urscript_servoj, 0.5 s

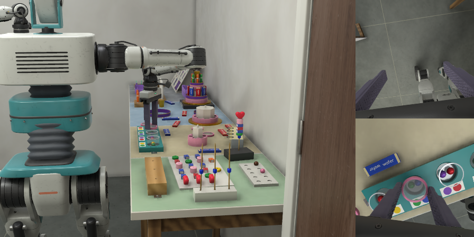R joints 83 78 -99 115 -98 76 -21, 374 -377 59, 0 0 -100, -86 52 0, 59. L joints 119 42 -95 106 -65 98 -115, 406 172 312, 0 0 -100, 0 -100 0, 128. Torso joints 378. Base. Camera -1486 -282 556, 96 -11 -24, -12 -99 0
servoj([1.4569, 1.3662, -1.7296, 2.0079, -1.7082, 1.3349, -0.3668]) # right
rq_move(138) # right
servoj([2.0848, 0.7276, -1.6618, 1.8473, -1.1321, 1.7071, -2.0066]) # left
rq_move(0) # left
set_torso([0.378])
set_base([0.000, 0.000, 0.0000])

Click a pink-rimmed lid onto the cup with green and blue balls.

servoj([1.5093, 1.3578, -1.7879, 2.0138, -1.7136, 1.3341, -0.3501]) # right
rq_move(149) # right
servoj([2.0834, 0.7280, -1.6627, 1.8490, -1.1335, 1.7053, -2.0061]) # left
set_torso([0.379])
